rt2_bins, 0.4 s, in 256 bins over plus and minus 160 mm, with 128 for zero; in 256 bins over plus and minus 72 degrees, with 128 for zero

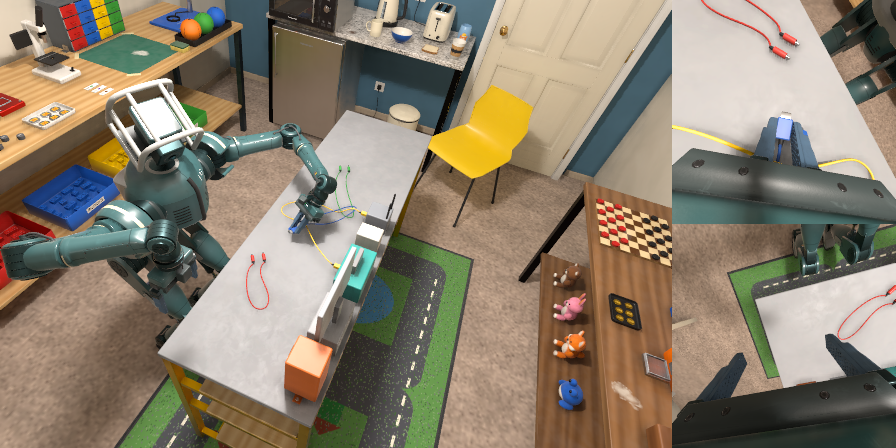R 339 -340 262, 0 0 -100, 0 100 0, 110. L 430 174 56, -31 -49 -82, -84 55 -1, 20. Base. Camera 845 -765 1160, -19 67 -72, 92 38 11

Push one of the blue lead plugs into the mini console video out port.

0 128 128 128 128 128 128 0 155 104 141 128 129 176 230 128 128 128
